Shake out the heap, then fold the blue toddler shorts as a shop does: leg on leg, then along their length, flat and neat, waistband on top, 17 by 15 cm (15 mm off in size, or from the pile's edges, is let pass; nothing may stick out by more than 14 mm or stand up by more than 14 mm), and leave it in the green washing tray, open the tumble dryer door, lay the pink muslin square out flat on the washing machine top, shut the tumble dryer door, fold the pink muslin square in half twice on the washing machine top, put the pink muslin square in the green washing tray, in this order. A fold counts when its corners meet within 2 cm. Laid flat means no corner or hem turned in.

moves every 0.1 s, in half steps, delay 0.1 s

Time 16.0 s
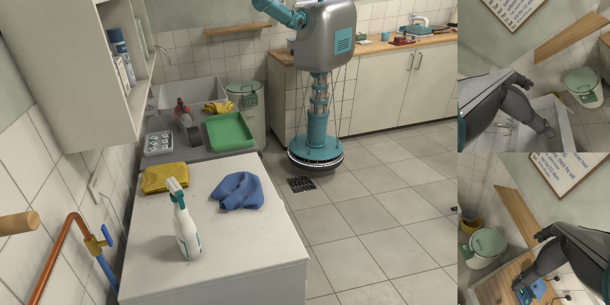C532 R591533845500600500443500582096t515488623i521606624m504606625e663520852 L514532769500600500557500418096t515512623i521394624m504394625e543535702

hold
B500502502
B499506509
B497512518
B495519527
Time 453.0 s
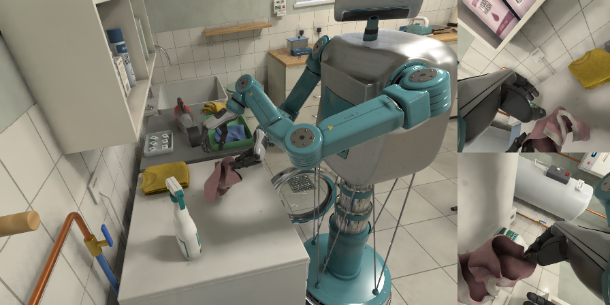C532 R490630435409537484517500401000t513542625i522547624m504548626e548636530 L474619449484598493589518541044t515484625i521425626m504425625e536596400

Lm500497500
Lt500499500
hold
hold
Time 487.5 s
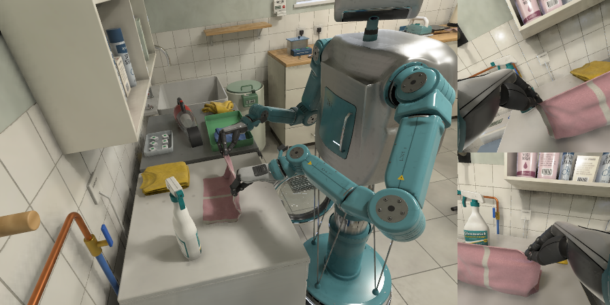C532 R482646478472570434407463500000t513546623i522548625m503550627e577644547 L492646422449583522585543530000t511448622i521455624m502447628e575615356

R533534508 L533534504500498502500
R533532508503502504500 L533534504
R531532508 L533534504498500502500
R533532508503502504500 L533534504498500502500
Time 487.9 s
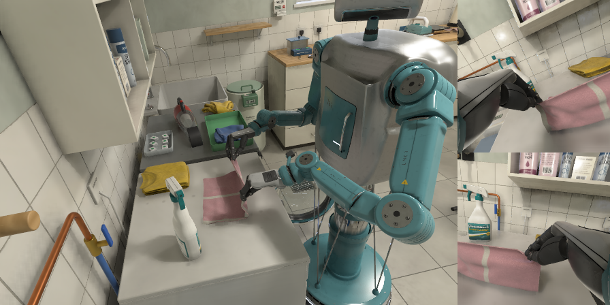C532 R489653479470570435408461500000t513546623i522548625m503550627e586644548 L499653423448583522584545531000t511448622i521455624m502447628e580619356

R533532508 L535532503498500502500
R535532507503502504500 L535530503498498502500e520512501
R535532507503502504500 L535532505498498502500e520512501
R536530509503502504500 L535530505501498504500e523512503
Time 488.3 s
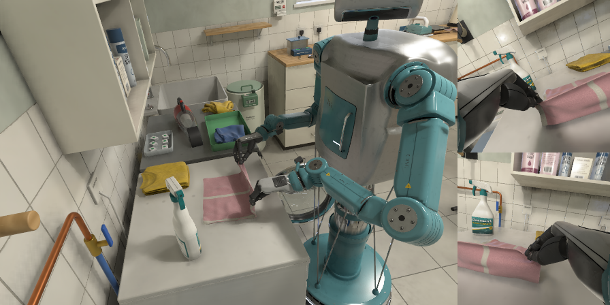C532 R496659480468570437409459501000t513546623i522548625m503550627e596643548 L506659425446582521583547531000t511448622i521455624m502447628e585622357

R538528509 L539530505
R538528509502502502500 L539528503498500502500
R537528507503502504500 L537528503498500502500
R535524507503502504500 L535526503
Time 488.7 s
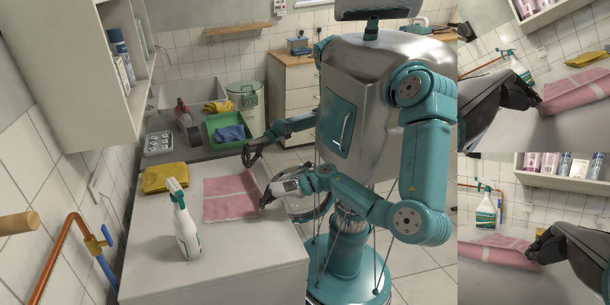C532 R504665482465571438410457501000t513546623i522548625m503550627e605642548 L514665426444581521582548531000t511448622i521455624m502447628e590625358

R531520508503502504500 L531520504500498502500
R523512507 L525514503498498502500
R517508506502502502500 L516510502
R508504503 L508506499
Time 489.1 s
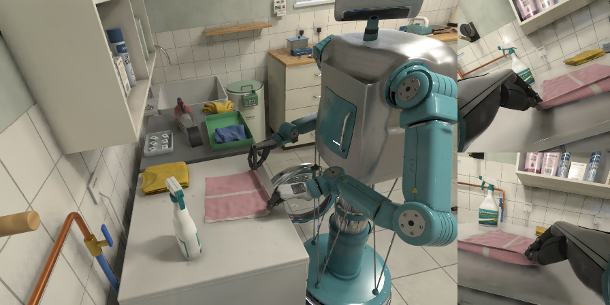C532 R509668483464571439410455502000t513546623i522548625m503550627e611640548 L519668427443580520581550532000t511448622i521455624m502447628e594627359

L504502497
hold
hold
hold
R503502504 L502502498500500502500
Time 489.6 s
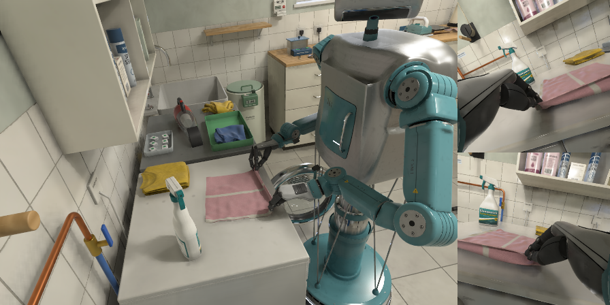C532 R510668482463571440411455502000t513546623i522548625m503550627e611640547 L519668427443580520581550532000t511448621i521455624m502447628e594627359

R507504505500502502500 L506504499
R513504504501502504500 L512506500499498504500
R517506504501504504500 L516506502499498504500
R521506505499504504500 L521508503497498506500
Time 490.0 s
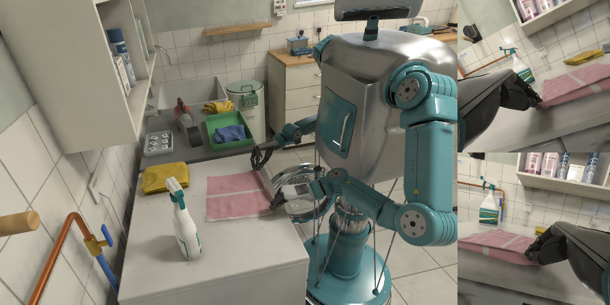C532 R512669483461570440411454503000t513546623i522548625m503550627e614639546 L522669427441578519579552533000t511448621i521455624m502447628e596628360

R523508507499504506500 L523508503497498506500e509508507
R525508507499504506500 L525508503499498506500e509508505
R525508507499504504500 L525506503499498506500e511506505
R525506507499504504500 L525506503499498504500
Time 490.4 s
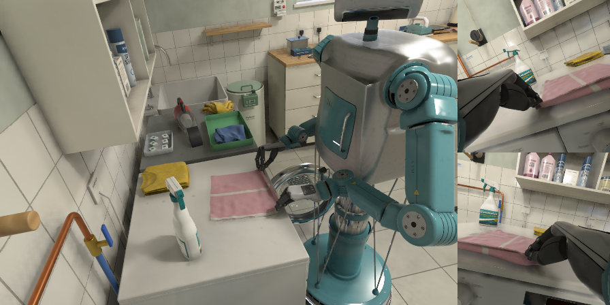C532 R517671484457568440413451506000t513546623i522548625m503550627e620637545 L526671428437576517576556533000t511448621i521455624m502447628e598630361

R523504507 L525506503498498502500
R523504507500502502500 L523506503500498502500
R519504506500502502500 L518504502
R515504504 L514504502498500502500
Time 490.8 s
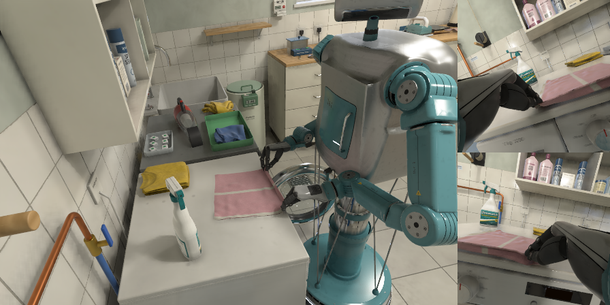C532 R522671485455567440414449507000t513546623i522548625m503550627e625634544 L531671429435575517575557534000t511448621i521455624m502447628e601631362

R508502503500502502500 L510502501498500502500
R505500503 L506502499
hold
hold
